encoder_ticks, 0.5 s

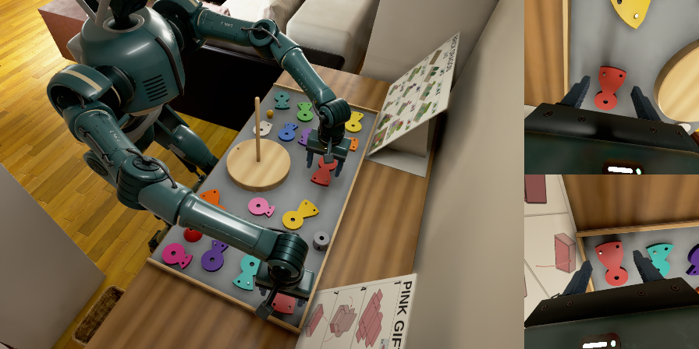R joints 96 31 -121 36 -64 79 85, 619 -383 806, -1 0 -100, -99 -10 1, 74. L joints 97 -7 -123 36 -58 77 -54, 601 13 808, 0 0 -100, -100 2 0, 74. Torso joints 270. Base. Camera 682 -642 1564, -25 58 -78, 92 38 -1
3143,2397,673,2459,1321,2949,3019,74,3157,1971,645,2461,1393,2923,1434,74,270,0,0,2048

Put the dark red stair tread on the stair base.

3104,2376,679,2415,1325,2933,3001,74,3157,1971,645,2460,1393,2924,1434,74,270,0,0,2048
